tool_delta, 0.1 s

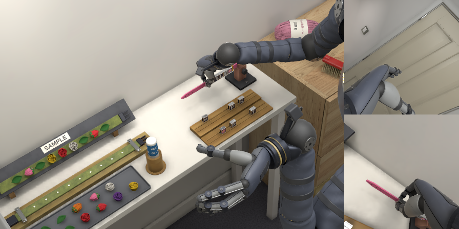R -3 1396 1458, 1 100 3, -58 -2 82, 0, tips 17 37 124, 16 59 126, 7 45 63, -10 43 56, -22 42 51. L -21 877 664, -100 -8 3, 3 -6 100, 96, tips 15 12 123, 21 -106 124, 4 -106 125, -13 -107 122, -28 -104 102. Base. Camera 1486, -7 73 68, 100 9 0

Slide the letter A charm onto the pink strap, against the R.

R501499485500500500504t500497500i500503500r500500500l500500500 L500501500 B500500500
